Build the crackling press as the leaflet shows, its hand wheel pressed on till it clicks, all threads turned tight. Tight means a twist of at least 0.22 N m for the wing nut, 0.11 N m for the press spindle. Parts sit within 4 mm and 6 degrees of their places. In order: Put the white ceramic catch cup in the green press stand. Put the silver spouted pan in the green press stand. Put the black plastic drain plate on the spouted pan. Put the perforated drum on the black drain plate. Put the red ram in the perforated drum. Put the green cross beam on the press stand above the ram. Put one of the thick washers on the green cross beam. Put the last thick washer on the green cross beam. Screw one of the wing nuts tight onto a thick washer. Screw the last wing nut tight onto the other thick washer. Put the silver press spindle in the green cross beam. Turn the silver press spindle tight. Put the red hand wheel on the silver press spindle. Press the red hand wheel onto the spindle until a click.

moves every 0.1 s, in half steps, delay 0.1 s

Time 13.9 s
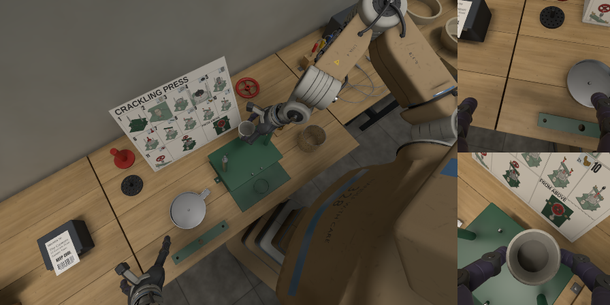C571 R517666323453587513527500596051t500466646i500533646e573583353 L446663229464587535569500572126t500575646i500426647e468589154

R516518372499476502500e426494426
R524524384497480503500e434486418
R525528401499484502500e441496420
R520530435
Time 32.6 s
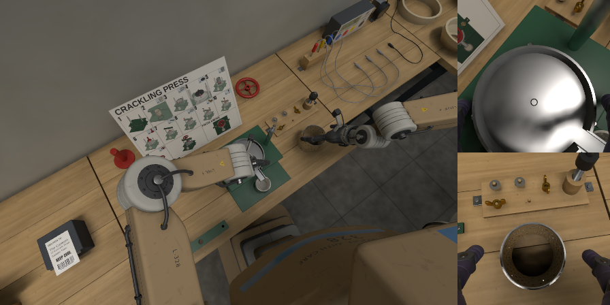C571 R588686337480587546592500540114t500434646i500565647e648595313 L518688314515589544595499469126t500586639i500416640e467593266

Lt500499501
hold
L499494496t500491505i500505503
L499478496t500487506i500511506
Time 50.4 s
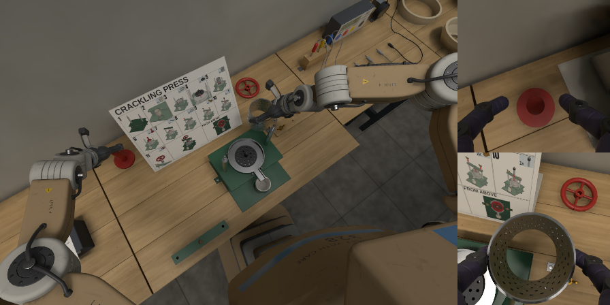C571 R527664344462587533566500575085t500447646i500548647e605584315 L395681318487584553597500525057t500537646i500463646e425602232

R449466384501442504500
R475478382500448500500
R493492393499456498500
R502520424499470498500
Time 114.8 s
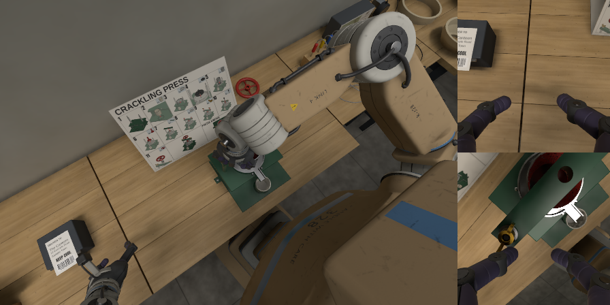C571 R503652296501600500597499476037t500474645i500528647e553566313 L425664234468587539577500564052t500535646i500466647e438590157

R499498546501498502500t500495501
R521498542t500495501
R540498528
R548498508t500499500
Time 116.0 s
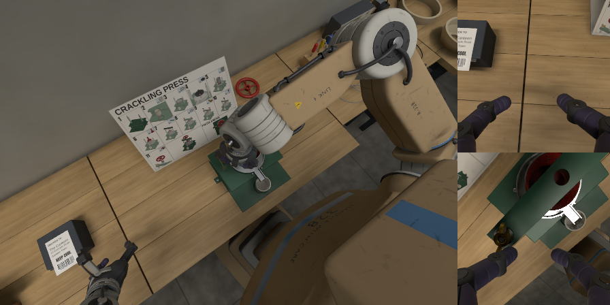C571 R505652295500600501597500477037t500474645i500528647e554566314 L425664234468587539577500564052t500535646i500466647e438590156

R483500528t500496501
R495498526500500500500t500495501
R503498518
R505498511t500496500
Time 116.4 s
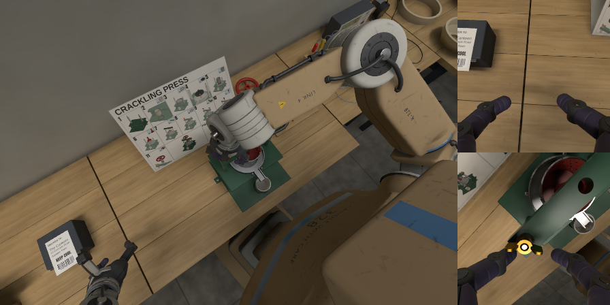C571 R501652300500600500597500478040t500471646i500528647e553566314 L425664234468587538577500564052t500535646i500466647e438590157

R506498507
hold
hold
hold
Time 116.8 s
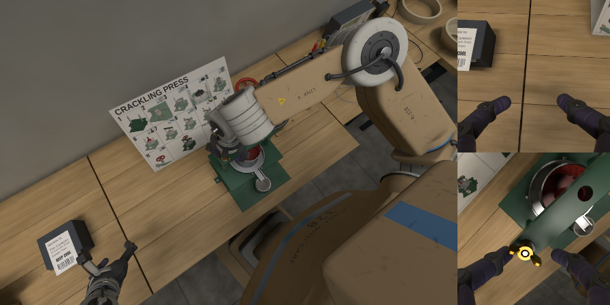C571 R501652301500600500597500478043t500468646i500528647e553566315 L425664234468587539577500564052t500535646i500466647e438590157

R500496500t500504500i500495500
R498498501t500505500
R498498501t500505500i500495500
R499498502t500505500i500495500
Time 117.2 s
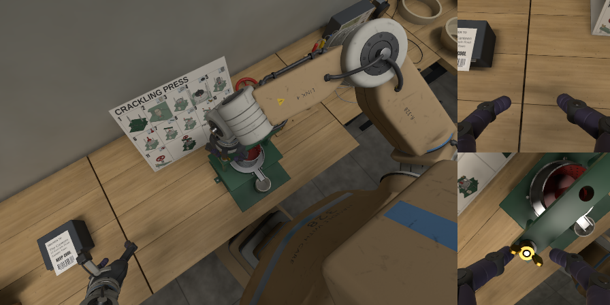C571 R501652302500600500597500478036t500471646i500524647e553567314 L425664234468587539577500564052t500535646i500466647e438590157

R499496502t500505500i500495500
R498498501t500505500i500495500
R498498501t500505500i500495500
R500498500500504500500t500506500i500495500
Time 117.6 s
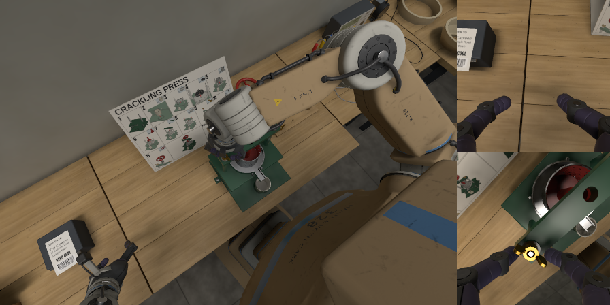C571 R499652302500600500597500478026t500476646i500519647e552567313 L425664234468587539577500564052t500535646i500466647e438590157

R502498499500524500500t500506500i500495500
R502498499500544500500t500506500i500494500
R502498499501558502500t500507499i500494499
R504498501501560502500t500507499i500493499
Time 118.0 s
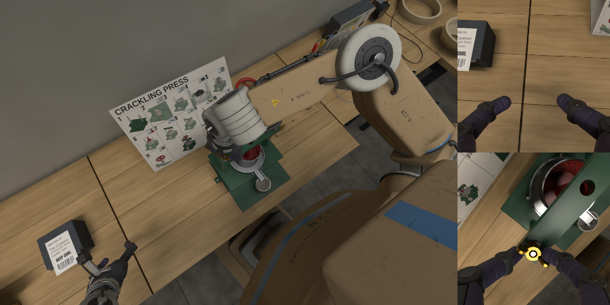C571 R499652302500600500591500458019t500481647i500516648e551568314 L425664234468587539577500564052t500535646i500466647e438590157

R504498499500560500500t500508499i500492499e499498496
R504498499500558500500t500505498i500493497
R504498501500558500500t500507497i500489495e496498495
R504498501500560500500t500505497i500490495
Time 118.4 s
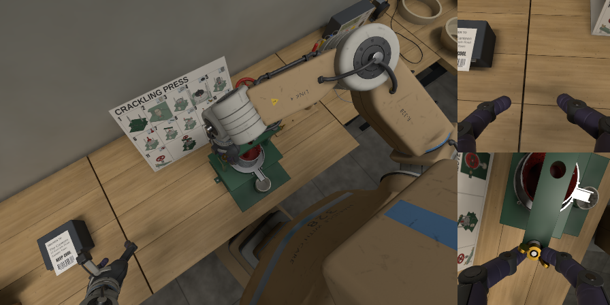C571 R499652302500600501566500425015t500484647i500515648e551568314 L425664234468587539577500564052t500535646i500466647e438590157

R504496501500560500500i500491497e497502497
R504496501501560502500t500506498i500489496e499498496
R504496501501560502500t500507497i500488495
R504496501500558500500t500508497i500486495e497502497
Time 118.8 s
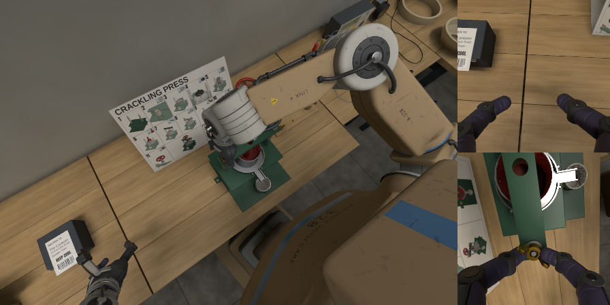C571 R499652302500600501524501403014t500484646i500515647e552568314 L425664234468587539577500564052t500535646i500466647e438590157

R504496501500558500500t500509497i500485494
R504496501500558500500t500510496i500484493e498498492
R504496501500560500500i500483493
R504496501500560500500t500511496e496500495
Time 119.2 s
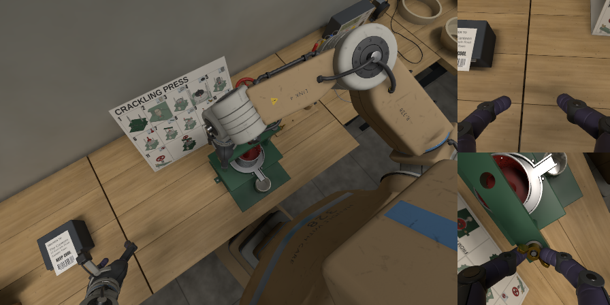C571 R499652302500600500489500401014t500484646i500515647e551568314 L425664234468587539577500564052t500535646i500466647e438590157

R504496501500560500500e499498496
R504496501501558502500
R504496499501546502500
R504496499500532500500e496500495
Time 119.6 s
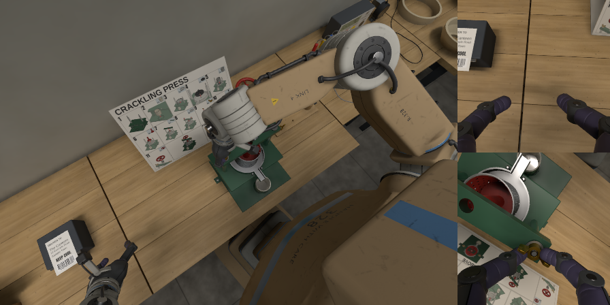C571 R499652302500600500451500413014t500484646i500515647e552569314 L425664234468587539577500564052t500535646i500466647e438590157

R504498501500496500500e496502495
hold
hold
hold
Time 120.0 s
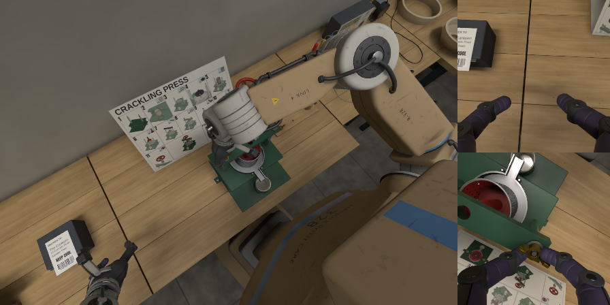C571 R499652302500600500451500413013t500485646i500515647e552569314 L425664234468587539577500564052t500535646i500466647e438590157

hold
R504496499t500508497i500486495
Rt500503499i500494498
Rt500499500i500501500
Rt500497500i500503500
Rt500495500i500505500
Rt500490499i500510499
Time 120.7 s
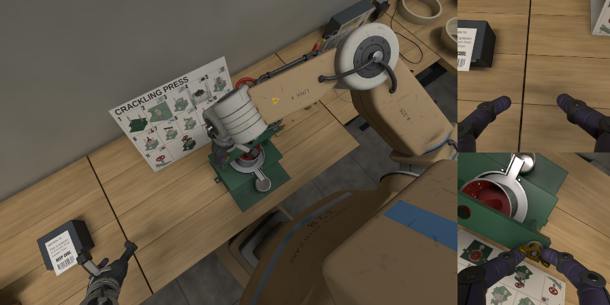C571 R499652302500600500451500413019t500482647i500517647e552568314 L425664234468587539577500564052t500535646i500466647e438590157

Rt500490499i500510499
Rt500495499i500506499
R504494501t500496500i500505500
R504480501t500496500i500505500
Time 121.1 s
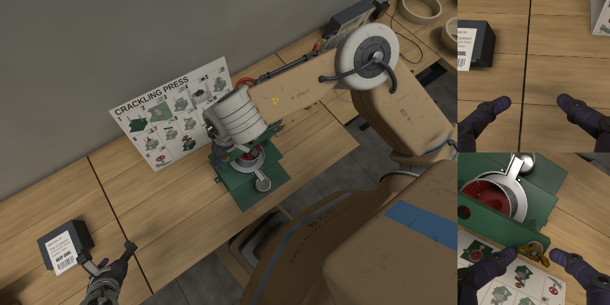C571 R499652302500600500450500413037t500473646i500526646e552568314 L425664234468587539577500564052t500535646i500466647e438590157

R506462500i500504500e507470483
R514454506500494500500e517462487
R529454514500486500500
R555472531500472500500
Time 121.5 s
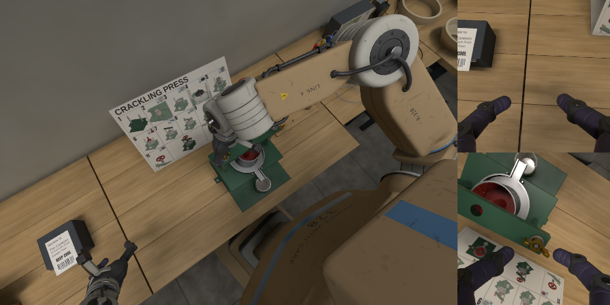C571 R501644303500600500454500411044t500469646i500530647e556562313 L425664234468587539577500564052t500535646i500466647e438590157

R581492549500458500500
R600506564500448500500
R613510571499440498500
R615508570499438498500
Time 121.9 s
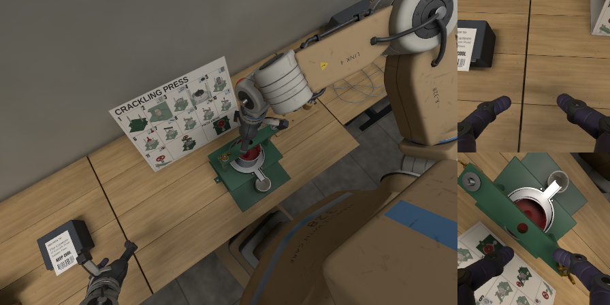C571 R520644316499600500488500401044t500469646i500530647e573558327 L425664234468587539577500563052t500535646i500466647e438590157

R614510566499440498500
R616520566499438498500
R611534565499440496500
R594558564499442498500
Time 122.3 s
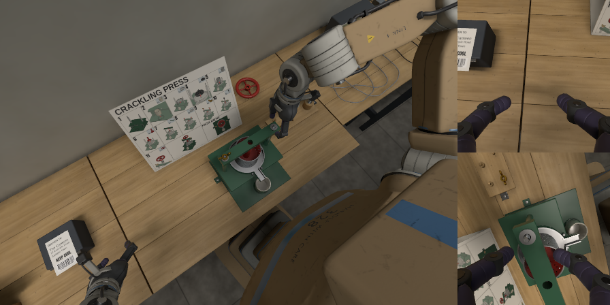C571 R543649329500600499530499405044t500469646i500530647e594560338 L425664234468587539577500563052t500535646i500466647e438590156

R573582564499446498500
R552602562502452499500e528576546
R536610558502456501500e515588544
R530612558502458501500e511596538
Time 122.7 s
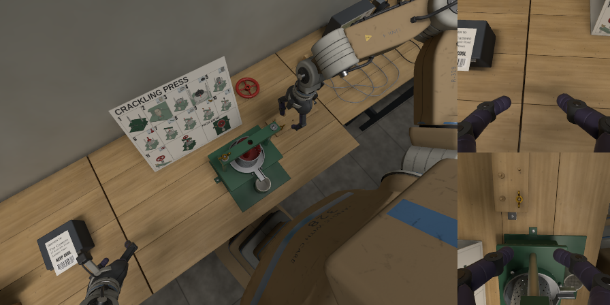C571 R554669342500600499561499421044t500469646i500530647e603575347 L425664234468587539577500563052t500535646i500466647e438590156

R528612558502458501500e514598531
R526608553502464501500e509590522
R520596538502474501500e502578514
R511574522502486501500e501560510
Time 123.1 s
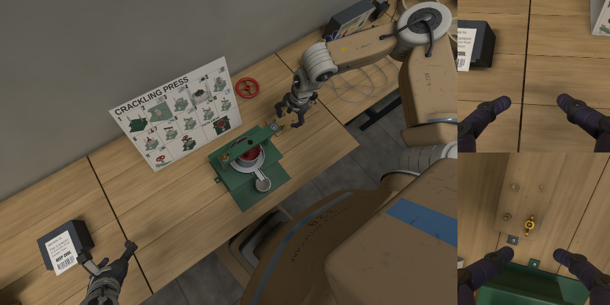C571 R559691352501600499579499439044t500469646i500530647e605593352 L425664234468587539577500564052t500535646i500466647e438590156

R502546508
R498522501502498501500
hold
hold
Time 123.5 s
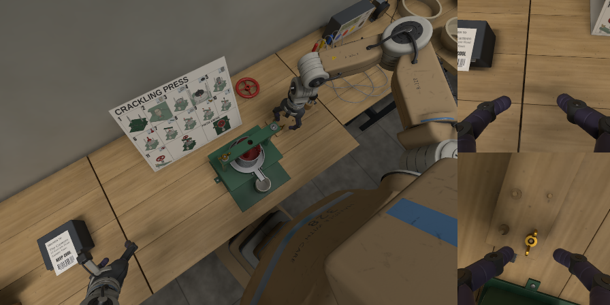C571 R559698353500600500581500441044t500469646i500530647e604598353 L425664234468587538577500564052t500535646i500466647e438590156

hold
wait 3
R499496498
hold
hold
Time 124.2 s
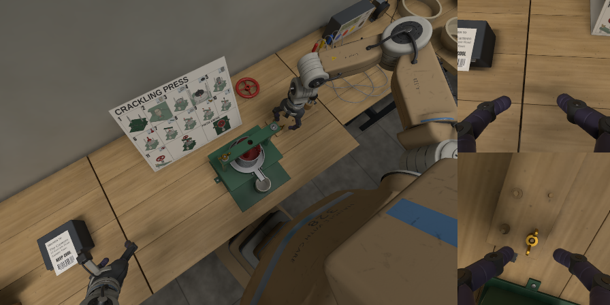C571 R559697353500600500581500441044t500469646i500530647e604597353 L425664234468587538577500564052t500535646i500466647e438590156

hold
R502510499501502502500t500504500i500495500
R500524500
R501534502t500504500i500495500
R501536502t500504500i500495500
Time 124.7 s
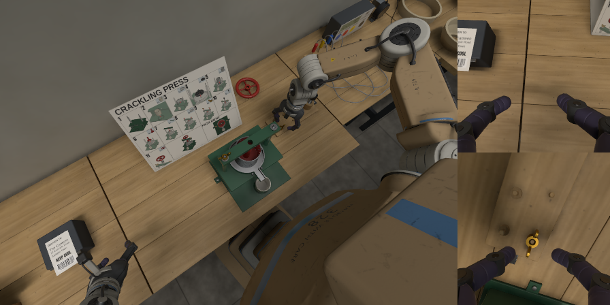C571 R559701353499600500580500440037t500472646i500526647e603600353 L425664234468587538577500564052t500535646i500466647e438590156

R500530500t500504500i500495500e492530500
R501524498t500504500i500495500e494526500
R504512499t500504500i500495500e500518500
R502504499t500504500i500495500
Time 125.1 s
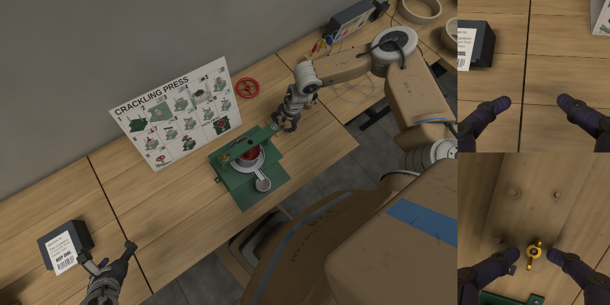C571 R559707354500600500580500440026t500478646i500520647e602605353 L425664234468587539577500564052t500535646i500466647e438590156

Rt500504500i500495500
Rt500504500i500495500
Rt500504500i500495500
Rt500504500i500495500
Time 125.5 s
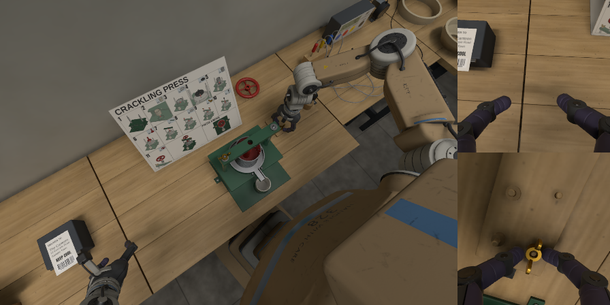C571 R559708354499600500580500440017t500482646i500515647e603605353 L425664234468587539577500564052t500535646i500466647e438590156

Rt500504500i500495500
Rt500502499i500496498
Rt500502499i500494497
Rt500505499i500492497
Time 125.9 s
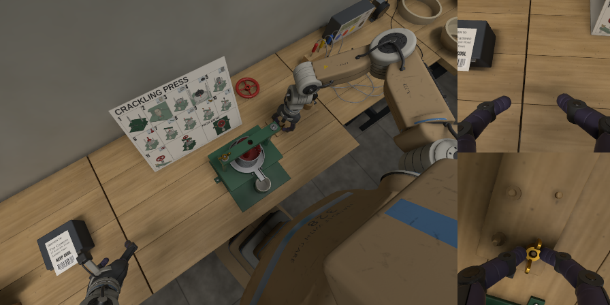C571 R559708354499600500580500440013t500483646i500513646e603605353 L425664234468587538577500564052t500535646i500466647e438590156

R502494499t500505499i500493498
R502484499
R501472498
R501464498
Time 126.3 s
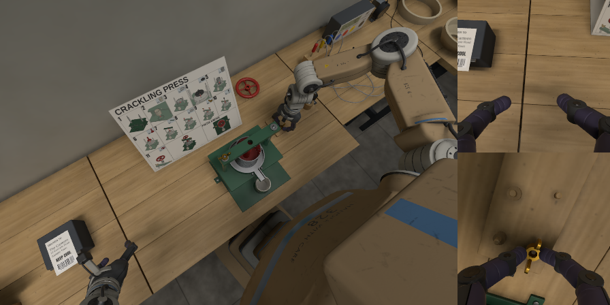C571 R559705354499600500580501440013t500484646i500513647e603604353 L425664234468587538577500564052t500535646i500466647e438590156

R502464499
R502476499
hold
hold
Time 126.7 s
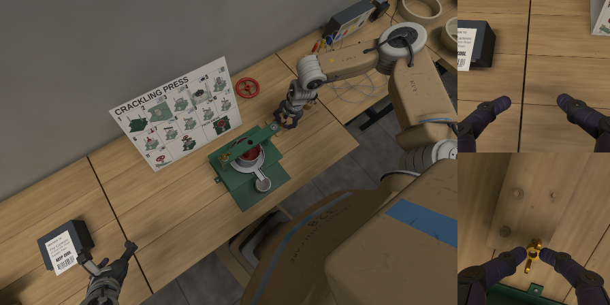C571 R559700354499600500580501440013t500484646i500513647e605601353 L425664234468587538577500564052t500535646i500466647e438590156

hold
R497486497500492500500
R492470494500482500500
R482446489500466500500
R476426484500452500500
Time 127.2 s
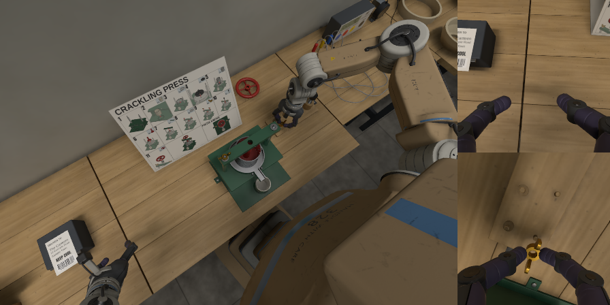C571 R556693352499600500589501454013t500484646i500513647e604598353 L425664234468587538577500564052t500535646i500466647e438590156

R468404483500436500500
R463390480499426498500
R460380477499420498500e465416479
R462384476499420498500e466406470
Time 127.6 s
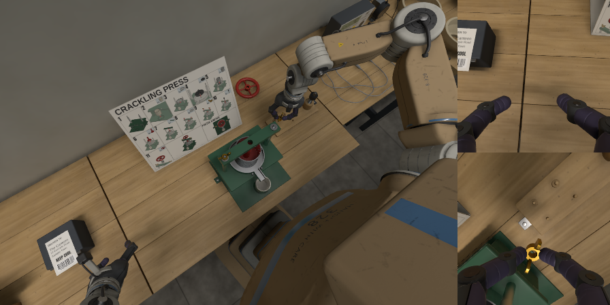C571 R549674349500600500600500498013t500484646i500513647e599584350 L425664234468587538577500564052t500535646i500466647e438590156

R463382474498418501500e468408464
R466386464498416501500e472410456
R472402448500414500500e474420454
R479418435499414498500
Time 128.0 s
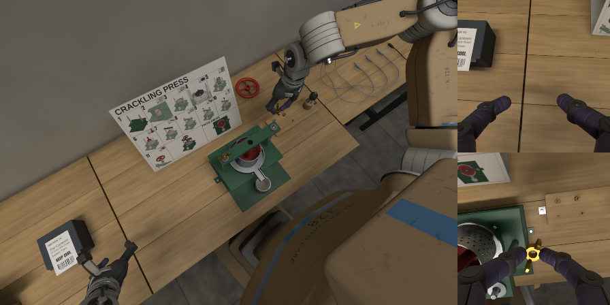C571 R542651341500600500583500555013t500484646i500513647e595565341 L425664234468587538577500564052t500535646i500466647e438590156

R485434436499424498500
R488446445498438501500
R492472459498454501500
R496498472498470501500
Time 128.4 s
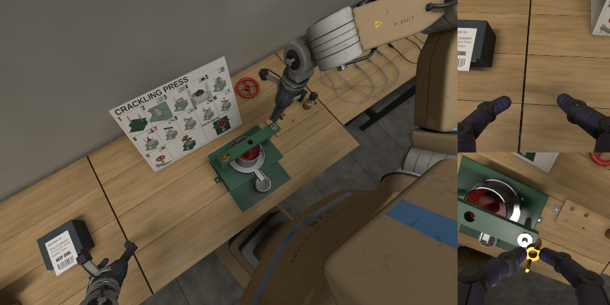C571 R538641330500600500550500586013t500484646i500513647e592558336 L425664234468587539577500564052t500535646i500466647e438590156

R500518485498484499500
R503526495
R502518499
hold
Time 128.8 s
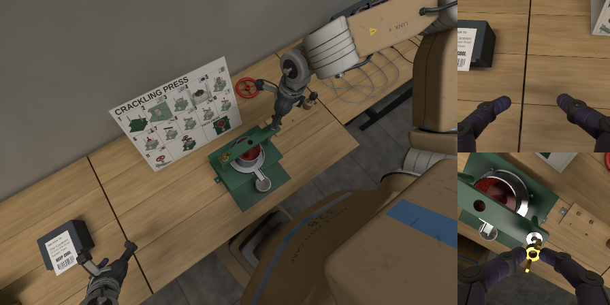C571 R538645328501600499544501590013t500484646i500513647e590560337 L425664234468587538577500564052t500535646i500466647e438590156

R504500499501500502500
hold
hold
hold
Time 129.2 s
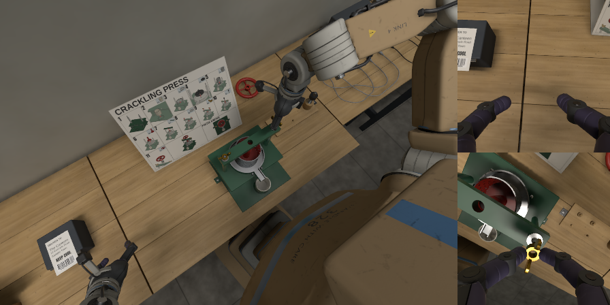C571 R538645328500600499544501590013t500484646i500513647e590560337 L425664234468587539577500564052t500535646i500466647e438590156

hold
R504498501
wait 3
R504506501
R506514500
R506520500
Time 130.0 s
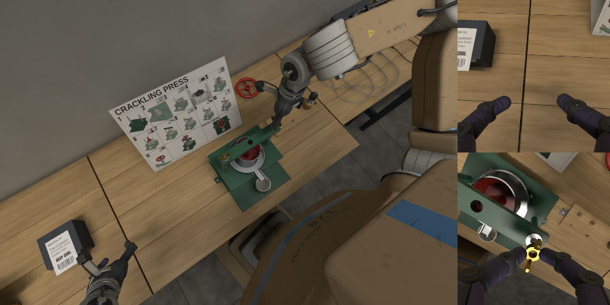C571 R539647328500600499544501590013t500484646i500513647e590561337 L425664234468587539577500564052t500535646i500466647e438590156

R504518501
R504516501
R504512499
R504510499
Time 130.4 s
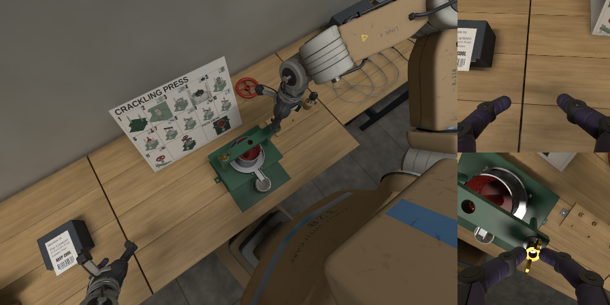C571 R539651329500600499544501590013t500484646i500513647e590563339 L425664234468587539577500564052t500535646i500466647e438590156

R502508499
R504504499
R504502499500502500500
R504500499500510500500
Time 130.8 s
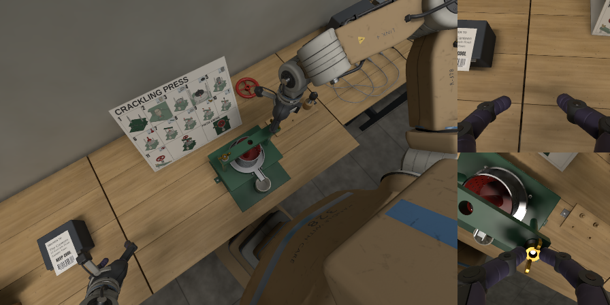C571 R539652329500600499544501590012t500484646i500513647e590563339 L425664234468587539577500564052t500535646i500466647e438590156

R504500499500528500500
R506500498500564500500e498504501
R506502498500596500500
R506500498500616500500
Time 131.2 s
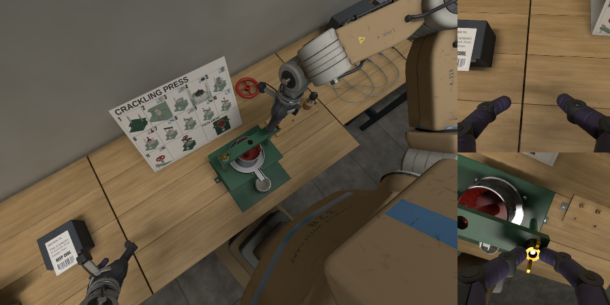C571 R539652328500600499576501565012t500484646i500513647e590564339 L425664234468587539577500564052t500535646i500466647e438590156

R504500499500620500500
R504500499500622500500e495510506
R503502497500618500500e496498499
R504500499500610500500e496492495
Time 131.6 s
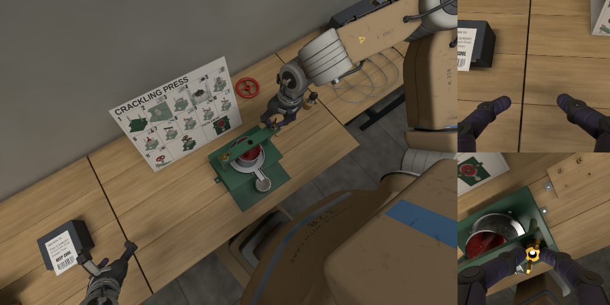C571 R539652328499600500599501488012t500484646i500513647e590565340 L425664234468587539577500563052t500535646i500466647e438590156

R504500499500592500500
R504500499500558500500
hold
hold
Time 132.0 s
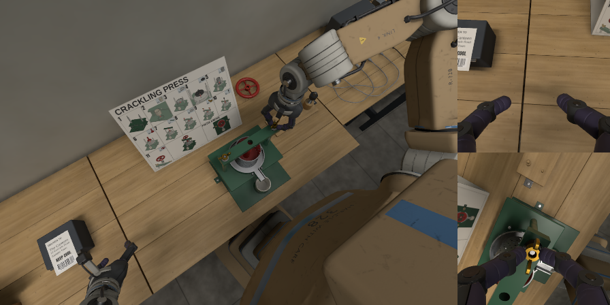C571 R538652328499600500585501447012t500484646i500513647e590565340 L425664234468587539577500564052t500535646i500466647e438590156

hold
R496496501t500503499i500497499
R490490501499500498500t500501500i500499500
R479492498t500497500i500502500
R471494494t500494500i500502499
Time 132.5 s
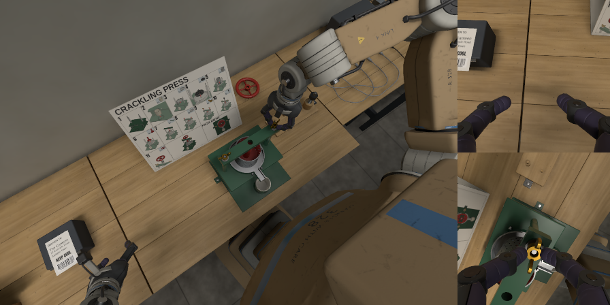C571 R537651328500600500585500447016t500485646i500517648e587565339 L425664234468587539577500563052t500535646i500466647e438590156

R463496496t500489500i500506498
R463496503502498501500t500489500i500509497
R468498520t500493500i500508498
R478498532501496502500i500504498
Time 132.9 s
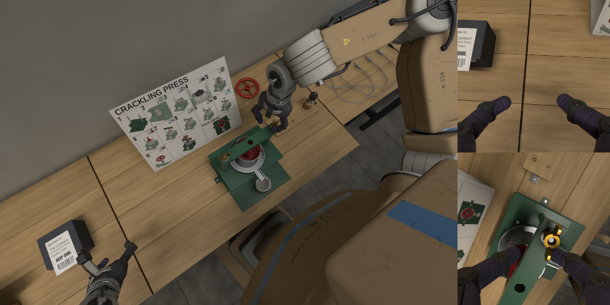C571 R530651328500600500586500448041t500473646i500530647e581565337 L425664234468587538577500564052t500535646i500466647e438590156

R497498540
R519500544500498500500i500495499
R542500537502496499500i500495499
R551498516i500497500e536492508
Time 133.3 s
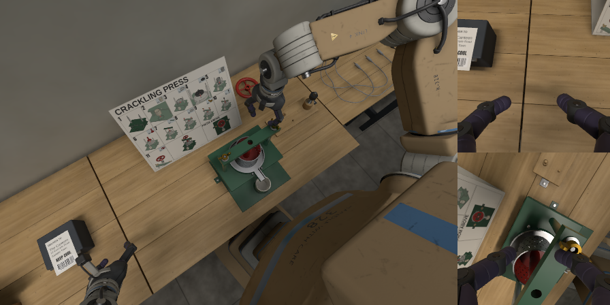C571 R529651335500600499586500449043t500472646i500531645e584566338 L424664234468587539577500564052t500535646i500466647e438590157

R550500491502494499500i500498501
R538500468500494500500
R515500454500494500500i500503502
R495498454500496500500i500504501
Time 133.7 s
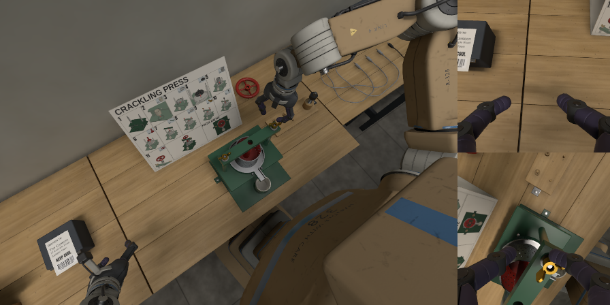C571 R537651333500600500588500452037t500472646i500525645e589564339 L425664234468587538577500563052t500535646i500466647e438590156

R475500464500496500500i500504501
R462498478500496500500i500504501
R461498501500496500500
R465498521500494500500
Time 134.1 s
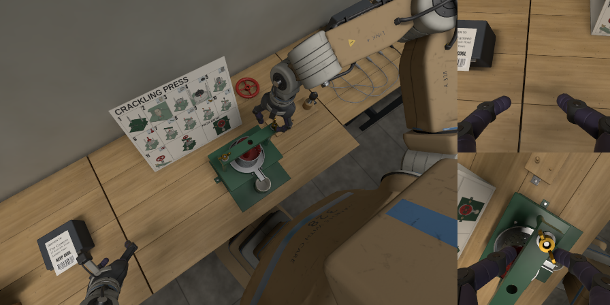C571 R531651327500600501589500455044t500472646i500532647e581564337 L425664234468587539577500564052t500535646i500466647e438590156

R482498537i500496500
R501498544501496502500i500493499
R528500544501494502500i500492499
R545500531
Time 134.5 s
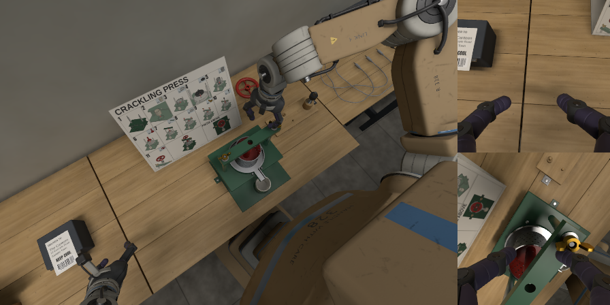C571 R528651334500600500591500458041t500472646i500530647e582565337 L424664234468587539577500564052t500535646i500466647e438590157

R551500510502494499500i500496499
R548502486500492500500
R531500464500492500500i500504501
R511498453500494500500i500505501
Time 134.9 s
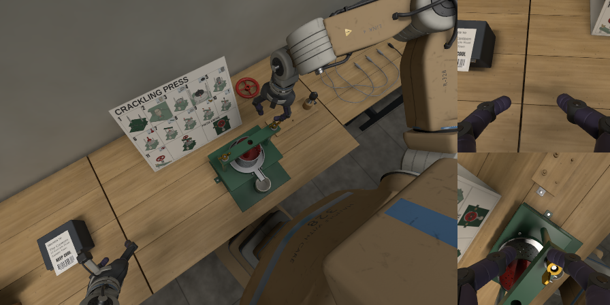C571 R536651333500600500593500462035t500472646i500523646e589565340 L425664235468587538577500563052t500535646i500466647e438590156

R489498455500496500500i500506501e473492485
R471500465500494500500i500506501
R460498485500494500500i500504501
R457498504
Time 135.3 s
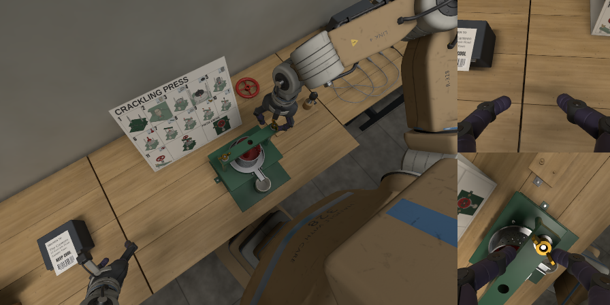C571 R533652326500600501594500466042t500472646i500531647e582563336 L425664234468587539577500564052t500535646i500466647e438590156

R471498528498496501500i500498500
R487498539500494500500i500495499
R509500545i500492499
R533500547502496501500i500493499
